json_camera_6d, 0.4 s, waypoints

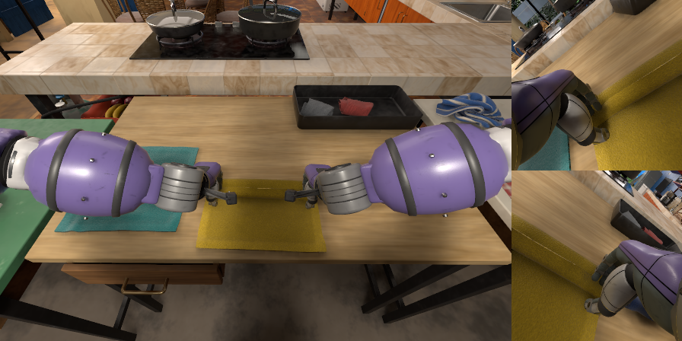R 135 66 575, 0 62 79, 8 -78 62, 33, tips 15 23 124, 21 71 125, 4 71 125, -12 71 122. L -104 60 581, 0 60 80, -3 80 -60, 33, tips 15 -23 125, 21 -70 125, 4 -70 125, -12 -71 121. Base. Head 0 49. Camera 1305, 0 -66 -75
{"right": {"position": [0.135, 0.066, 0.575], "rotation": [-0.997, -0.064, 0.053, 0.083, -0.784, 0.615], "gripper": 0.033, "thumb": [0.015, 0.023, 0.124], "index": [0.021, 0.071, 0.125], "middle": [0.004, 0.071, 0.125], "ring": [-0.012, 0.071, 0.122]}, "left": {"position": [-0.104, 0.060, 0.581], "rotation": [0.999, 0.025, -0.024, -0.035, 0.800, -0.598], "gripper": 0.033, "thumb": [0.015, -0.023, 0.125], "index": [0.021, -0.070, 0.125], "middle": [0.004, -0.070, 0.125], "ring": [-0.012, -0.071, 0.121]}, "base": [0.000, 0.000, 0.000], "head": [0.001, 0.850]}

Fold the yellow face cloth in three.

{"right": {"position": [0.132, 0.123, 0.520], "rotation": [-0.999, -0.027, 0.026, 0.038, -0.749, 0.662], "gripper": 0.032, "thumb": [0.015, 0.023, 0.124], "index": [0.021, 0.071, 0.126], "middle": [0.004, 0.071, 0.126], "ring": [-0.012, 0.071, 0.122]}, "left": {"position": [-0.106, 0.117, 0.527], "rotation": [0.999, 0.027, -0.023, -0.035, 0.759, -0.650], "gripper": 0.032, "thumb": [0.015, -0.023, 0.124], "index": [0.021, -0.071, 0.125], "middle": [0.004, -0.071, 0.125], "ring": [-0.012, -0.071, 0.121]}, "base": [0.000, 0.000, 0.000], "head": [0.002, 0.849]}
